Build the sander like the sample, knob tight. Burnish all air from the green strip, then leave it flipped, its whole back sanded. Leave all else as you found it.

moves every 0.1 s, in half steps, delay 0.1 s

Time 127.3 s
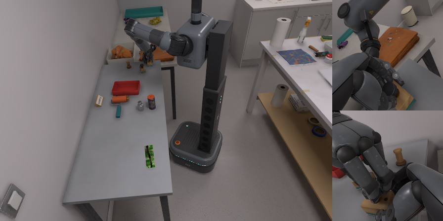C544 R451736666515557419402500482034t517516624i525566625m506567624r486543556e549689682 L453726660499600501479500402025t515474623i525433624m506434624r487459558e450618571

L502500501499528498500
L502502499499534498500e518508522
L502500501500554500500e500532515
R500506500 L504500501500576500500e486558508
L504502499499588498500e486580510
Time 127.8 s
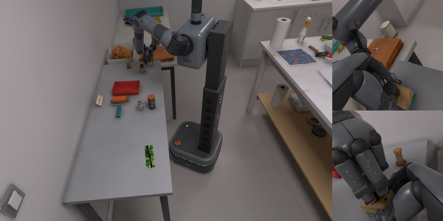C544 R451736666515557419402500482034t517516624i525566625m506567624r486543556e549689682 L453726661498600501441500419025t517475623i525432624m506434624r486458556e459619582

L499504496498590499500e496596518
L498504494498580499500
Rt501531492 L500502494498546501500
hold
L501502496499502498500
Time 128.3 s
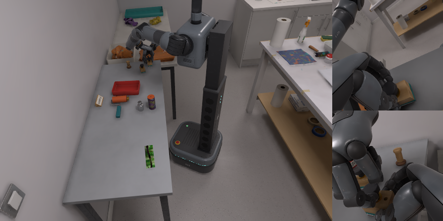C544 R451736666515557419402500482034t517516624i525567625m506567624r486543556e549689682 L453726661499600501405499468025t517474623i525432624m506434624r486458556e460635586

hold
hold
L500500500500500500500
hold
hold
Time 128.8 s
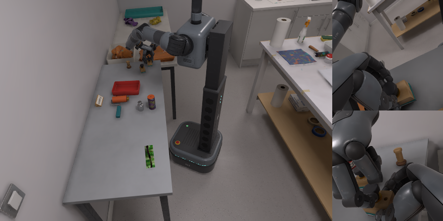C544 R451736666515557419402500482034t517516624i525567625m506567624r486543556e549689682 L453726660499600501405499470025t517474623i525432624m506434624r486458556e460636586

hold
L498500501500500500500
hold
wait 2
L499502498500496500500t501490498m500504499
L501502498499492498500t500496500i500502500m500502500
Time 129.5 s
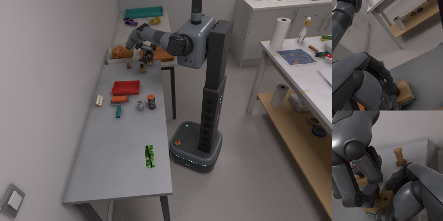C544 R451736666515557419402500482034t517516624i525567625m506567624r486543556e549689682 L453726661499600501405499470025t517474623i525432624m506434624r486458556e460637586

L501502498499488498500t500501500i500499500m500499500e486492487
L501502498500484500500t501501500
L502502499500470500500t501501500i500498500m500498500
L501502502499452498500t501502500i500497500m500498500e486450479
L501500502499430498500t501504500i500495500m500495500r500500501
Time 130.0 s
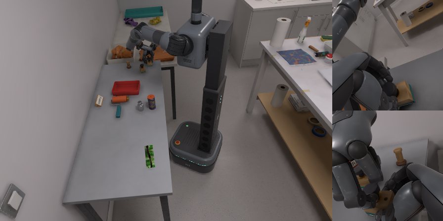C544 R451736666515557419402500482034t517516624i525567625m506567624r486543556e549689682 L453726660499600500410499457029t516476623i526431625m506432624r486458556e457633583

L501500502500412500500t501506500i500495500m500493500r500501505
L501498502500404500500t500504500r500502506
Rt500531492 L501498502500404500500i500498500r500502507
L499498504500402500500r500501505
L499500502500402500500r500500504
